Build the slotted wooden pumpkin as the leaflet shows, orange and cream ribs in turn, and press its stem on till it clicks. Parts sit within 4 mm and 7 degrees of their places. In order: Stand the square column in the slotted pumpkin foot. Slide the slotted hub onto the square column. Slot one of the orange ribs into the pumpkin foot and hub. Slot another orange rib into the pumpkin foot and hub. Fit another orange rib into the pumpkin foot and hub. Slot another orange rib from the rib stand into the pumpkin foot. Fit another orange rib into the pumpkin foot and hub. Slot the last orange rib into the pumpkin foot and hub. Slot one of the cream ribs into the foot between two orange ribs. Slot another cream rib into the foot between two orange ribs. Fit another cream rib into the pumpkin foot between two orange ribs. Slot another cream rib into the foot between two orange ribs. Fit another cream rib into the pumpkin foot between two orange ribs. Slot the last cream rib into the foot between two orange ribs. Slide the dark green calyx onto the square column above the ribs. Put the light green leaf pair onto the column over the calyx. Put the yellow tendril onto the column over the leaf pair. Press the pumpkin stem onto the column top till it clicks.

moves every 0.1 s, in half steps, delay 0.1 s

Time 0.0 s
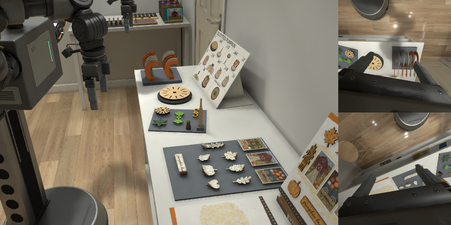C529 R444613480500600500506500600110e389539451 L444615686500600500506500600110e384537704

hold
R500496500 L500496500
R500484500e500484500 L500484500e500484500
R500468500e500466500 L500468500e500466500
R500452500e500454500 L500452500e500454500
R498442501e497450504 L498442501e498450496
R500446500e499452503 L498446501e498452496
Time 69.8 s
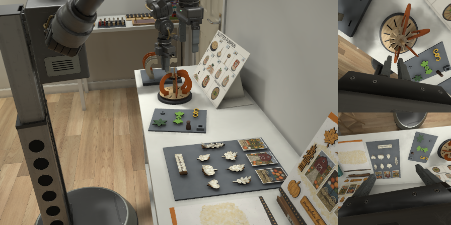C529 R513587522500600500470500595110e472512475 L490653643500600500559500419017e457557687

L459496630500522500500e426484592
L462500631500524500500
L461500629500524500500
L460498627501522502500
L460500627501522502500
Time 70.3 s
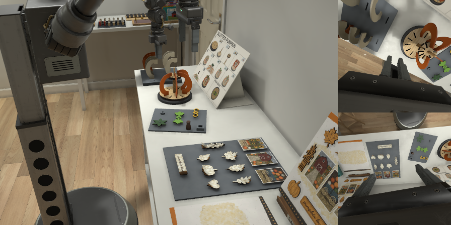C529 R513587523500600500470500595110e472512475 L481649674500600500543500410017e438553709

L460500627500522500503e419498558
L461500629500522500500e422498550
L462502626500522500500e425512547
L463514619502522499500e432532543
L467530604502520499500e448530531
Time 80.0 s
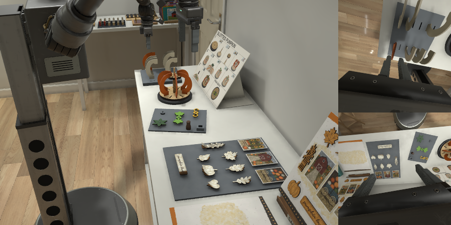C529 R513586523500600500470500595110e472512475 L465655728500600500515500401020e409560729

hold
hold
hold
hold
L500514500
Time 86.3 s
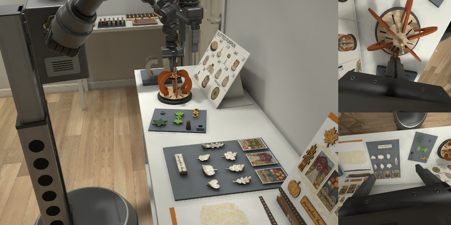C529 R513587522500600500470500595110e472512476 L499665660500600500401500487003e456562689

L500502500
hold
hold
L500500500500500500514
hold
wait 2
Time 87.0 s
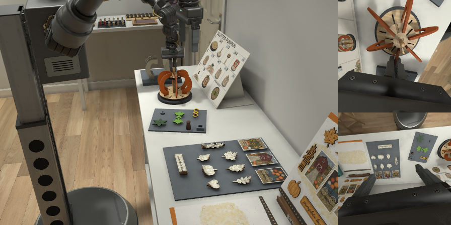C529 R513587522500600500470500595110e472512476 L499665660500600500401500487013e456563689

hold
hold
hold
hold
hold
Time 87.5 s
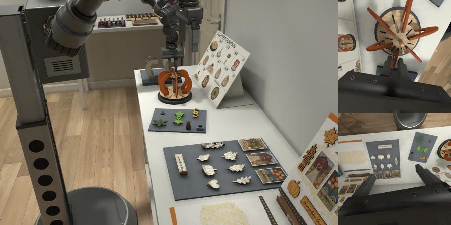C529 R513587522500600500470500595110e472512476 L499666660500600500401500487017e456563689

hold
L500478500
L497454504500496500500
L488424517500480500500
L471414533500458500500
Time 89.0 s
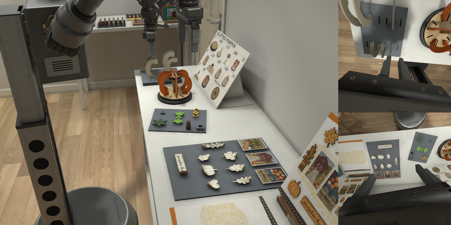C529 R513586522500600500470500595110e472512475 L471653696500600500508500400020e423558722

L496530506501492502500
L500510500
hold
hold
hold
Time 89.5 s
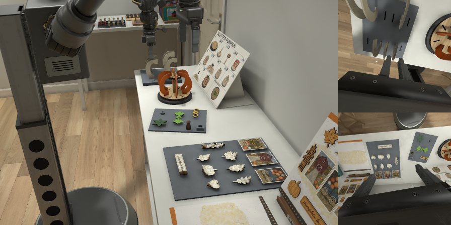C529 R513587522500600500470500595110e472512475 L469658698500600500515500401020e421563723

L498514501
L500528500
L500536500e506514499
L500534500
L500532500
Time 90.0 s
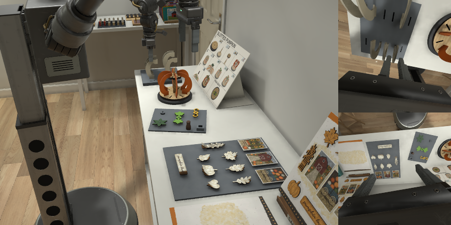C529 R513587522500600500470500595110e472512475 L469663698499600500515500401020e422565723

L497528499
L497518499
hold
hold
L500500500500500500480
hold
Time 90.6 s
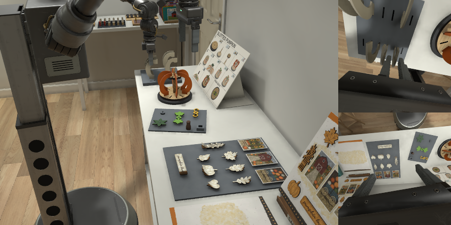C529 R513587522500600500470500595110e472512475 L469668698500600500515500401020e423568723

hold
hold
hold
hold
L500482500
L500460500
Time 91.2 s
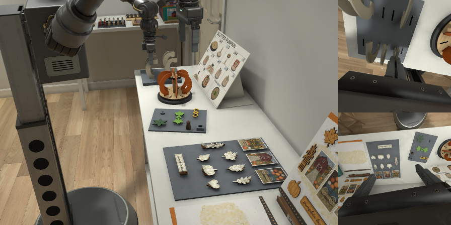C529 R513587522500600500470500595110e472512475 L469668698500600500515500401003e423568723

L500426500
L500400500
L500376500e477424498
L501368497500496500500e478412491
L510370489500480500500e488408479
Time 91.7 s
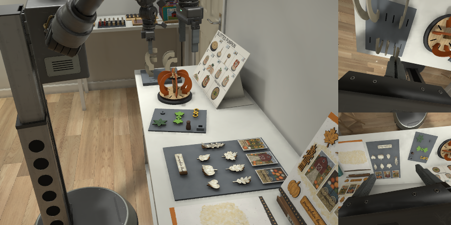C529 R513587523500600500470500595110e472512475 L469649698500600500515500401003e419557723

L520384477500460500500e504412465
L535426461501432502500e527436459
L547466449501410502500e548468457
L553494444500398500500e560494458
L555500443500396500500e557488453
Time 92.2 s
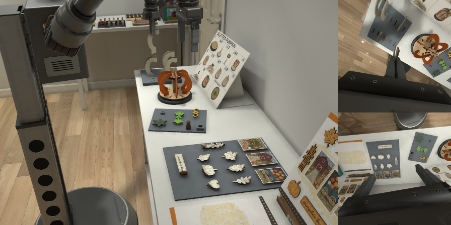C529 R513586522500600500470500595110e472512475 L475625691500600501555500417003e422539715

L551502445498396501500e555490452
L551498443499396498500
L550500441499394498500e553502453
L552500442500394500500e552498447
L553500444500396500500e551502445
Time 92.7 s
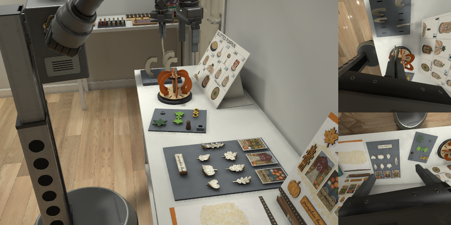C529 R513586522500600500470500595110e472512475 L489625677500600500600500493003e436538704

L552500442500396500500e549504444
L551500443500396500500e546504443
L551500445500396500500e544506439
L551500445500394500500e543504436
L552502442500394500500e543514436
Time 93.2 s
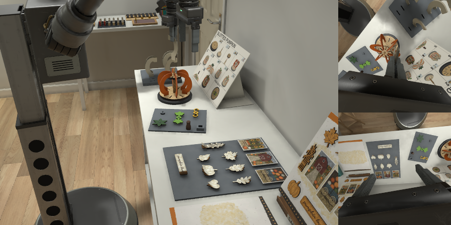C529 R513587522500600500470500595110e472512475 L502625662499600500567500574003e449539689

L551516443502396499500e543522436
L549540448502404499500e541538441
L533578467499434498500e537556465
L517612483499466498500e530582493
L503628496
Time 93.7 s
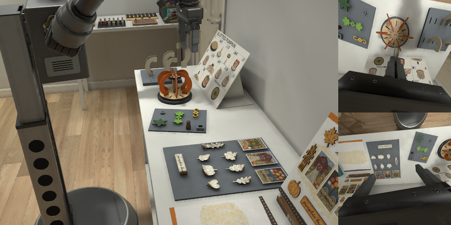C529 R513587522500600500470500595110e472512475 L514633649499600500491500600003e460546674

L499620503
L499592503
L500560500
L501528497
hold
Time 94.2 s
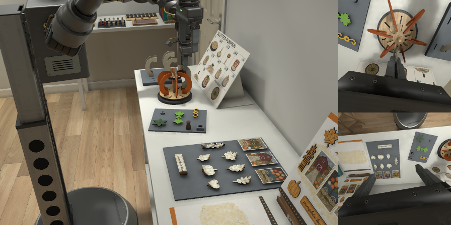C529 R513587523500600500470500595110e472512475 L515659649500600500487500599003e464565674

hold
hold
hold
hold
L500504500
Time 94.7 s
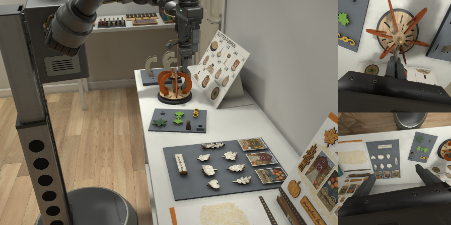C529 R513587522500600500470500595110e472512475 L515660649500600500487500599003e464566674

L498508501
L499512503500498500500
L501510502
L500510500
L499510498
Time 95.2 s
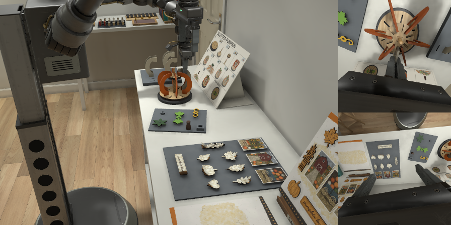C529 R513587522500600500470500595110e472512475 L515662649500600500486500599003e464567674

L499512498
L500512500
L500510500
L500510500
hold
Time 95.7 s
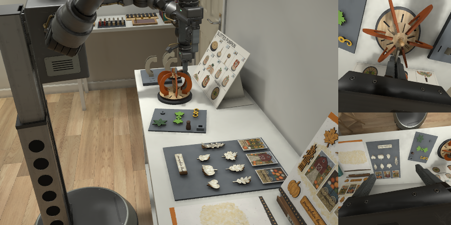C529 R513587522500600500470500595110e472512475 L515665649500600500486500599003e464569674

hold
hold
L498500501500500500514
hold
hold
hold
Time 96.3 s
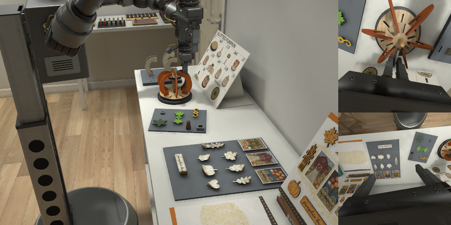C529 R513587522500600500470500595110e472512475 L515666649500600500486500599017e464570674

hold
hold
hold
L500476500
L499452503
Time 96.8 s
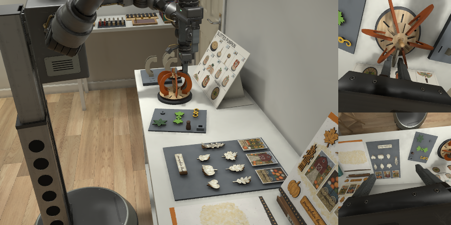C529 R513587522500600500470500595110e472512475 L514666649500600500486500599017e465570674

L486422518e483440526
L468414539e468430550
L444434568e451442583
L424470593e439470601
L413496607e429486608
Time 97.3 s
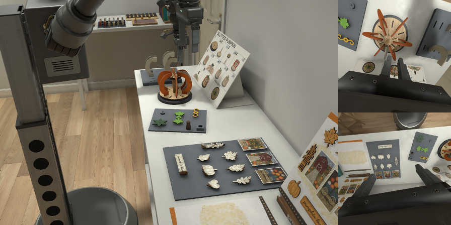C529 R513587522500600500470500595110e472512475 L507649658500600500486500599017e458557684

L412500610e420490606
L412500605e415492597
L413498603500498500503e413496587
L413500603e408498581
L414502604
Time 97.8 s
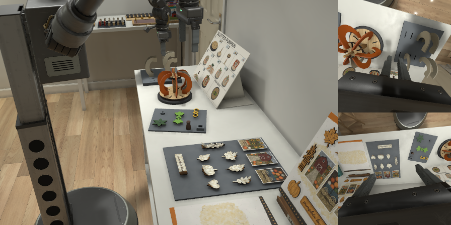C529 R513587522500600500470500595110e472512475 L485649685500600500485500599018e438554710

L420516597
L430530586
L455542554
L479544525
L495530504
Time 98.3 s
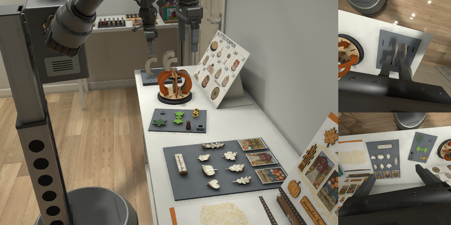C529 R513586523500600500470500595110e472512475 L468655705500600499485501599020e417559725

L500512500
hold
hold
hold
L500512500
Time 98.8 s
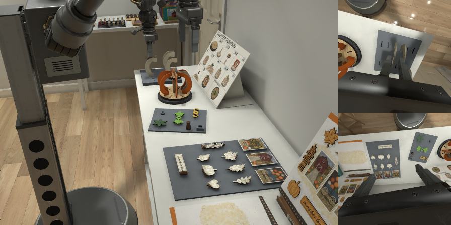C529 R513586522500600500470500595110e472512475 L468658706500600500485500599020e417561725

L500524500
L500534500501498502500e507528501
L500534500e505530502
L498532501500500500500
L500526500
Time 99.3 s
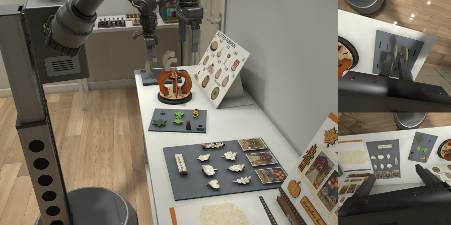C529 R513587522500600500470500595110e472512475 L468665706499600500484500599020e418566725

L500516500
hold
hold
L500500500500500500480
hold
hold
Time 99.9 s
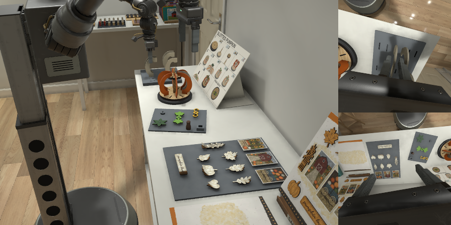C529 R513587522500600500470500595110e472512475 L468668706500600500485500599020e419568725

hold
hold
hold
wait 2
L500482500
L499460498
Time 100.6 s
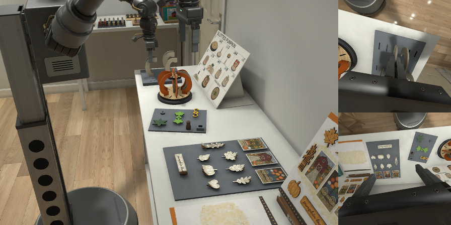C529 R513587522500600500470500595110e472512475 L468668706500600500485500599003e419568725

L500426500
L497402499
L500378500e480428496
L501370497501504502500e483414488
L507370488500518500500e492406477
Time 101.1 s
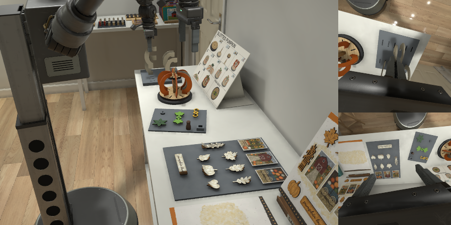C529 R513587522500600500470500595110e472512475 L468649706500600500485500599003e415558726

L512384474500540500500e502406466
L523424460501568502500e521424459
L531464448501590502500e538450458
L537492443500600500500e547474463
L537500443500604500500e546490467
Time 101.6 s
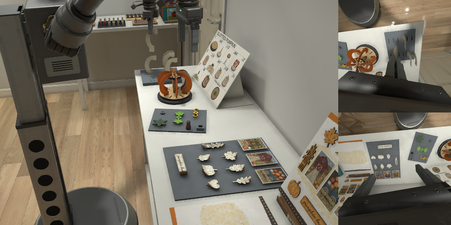C529 R513586522500600500470500595110e472512476 L472625698500600500528500596003e417538718

L534502442500604500500e546494467
L534500440500604500500e545490463
L535498439499604498500e546484456
L535500439499604498500
L536500441500604500500
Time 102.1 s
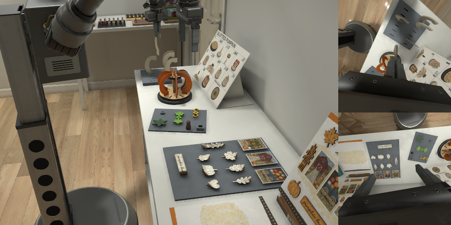C529 R513586523500600500470500595110e472512475 L481625683500600500593500537003e429535708

L534500442500604500500
L534500442500602500500
L534500442500604500500e539500457
L536500441500604500500e540500453
L536500441499604498500e537494447
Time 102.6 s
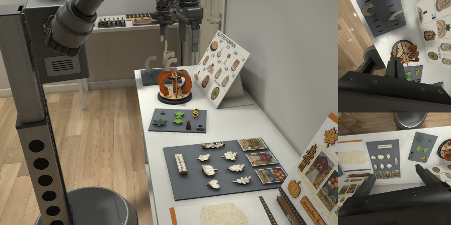C529 R513587522500600500470500595110e472512475 L490625669500600500587500450003e439532697

L534500442499604498500e534486442
L534498440500604500500
L534498440500604500500
L536498441500604500500
L536500441499604498500e529506444
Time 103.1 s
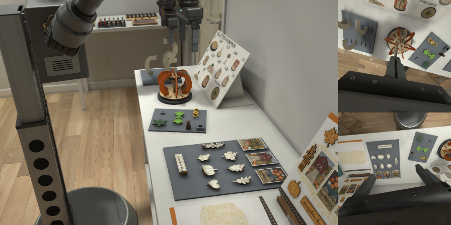C529 R513586522500600500470500595110e472512475 L499625653500600500514500401003e448530682

L534502442499604498500e531514448
L533516443500602500500
L532538445500596500500e536530445
L522580463500568500500e540560468
L511612481500534500500e539582493
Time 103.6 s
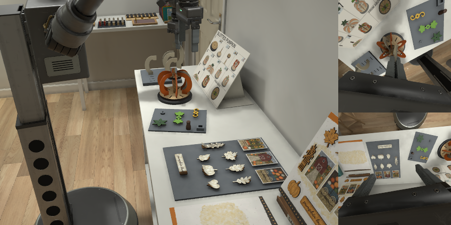C529 R513586522500600500470500595110e472512475 L508628639500600500432500427003e457533667

L503626496e535598508
L501620502499504498500e528594509
L499592503
L498560501
L499528498
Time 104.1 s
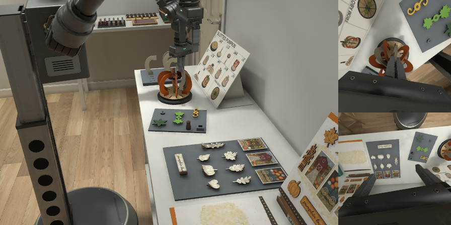C529 R513586523500600500470500595110e472512475 L510656637500600500421500439003e464555667

L499510498
hold
hold
hold
hold
